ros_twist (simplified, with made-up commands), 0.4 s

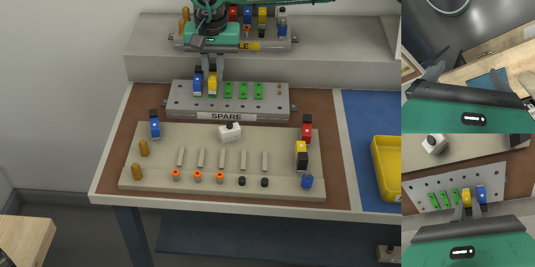R 717 -299 60, 0 0 -100, 82 57 0, 17. L 497 315 220, 0 0 -100, 0 100 0, 110. Base. Camera 226 255 636, 49 -50 -72, -75 -66 -5

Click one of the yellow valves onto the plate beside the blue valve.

right_twist: {linear: {x: 0.000, y: 0.001, z: -0.031}, angular: {x: 0.00, y: 0.00, z: 0.00}}
right_gripper: {position: 0.000}
left_twist: {linear: {x: -0.001, y: 0.000, z: 0.000}, angular: {x: 0.00, y: 0.00, z: 0.00}}
left_gripper: {position: 0.110}
cmd_vel: {linear: {x: 0.000, y: 0.000}, angular: {z: 0.000}}
